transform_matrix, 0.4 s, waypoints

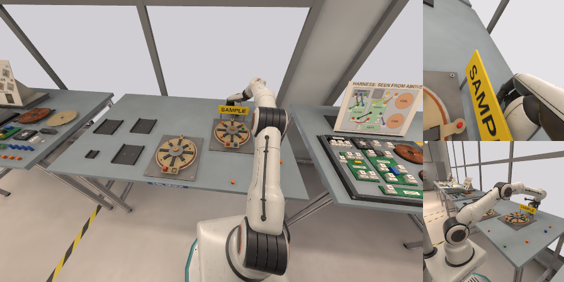R 847 -129 2, 0 0 -100, 86 51 0, 0, tips 24 49 154, 28 80 156, 9 62 97, -14 57 87, -30 57 78. Base. Head -8 47. Camera 22 144 631, 68 -10 -73, -14 -99 0
matrix: -0.506 0.862 -0.003 0.847 0.862 0.506 -0.001 -0.129 0.001 -0.003 -1.000 0.002; gripper: 0.000; thumb: 0.024 0.049 0.154; index: 0.028 0.080 0.156; middle: 0.009 0.062 0.097; ring: -0.014 0.057 0.087; little: -0.030 0.057 0.078
base: 0.000 0.000 0.000
head: -0.140 0.819

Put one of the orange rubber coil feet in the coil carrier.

matrix: -0.506 0.862 -0.003 0.847 0.862 0.506 -0.001 -0.129 0.001 -0.003 -1.000 0.004; thumb: 0.026 0.063 0.148; index: 0.029 0.066 0.149; middle: 0.009 0.062 0.091; ring: -0.014 0.059 0.080; little: -0.030 0.058 0.074
head: -0.138 0.820
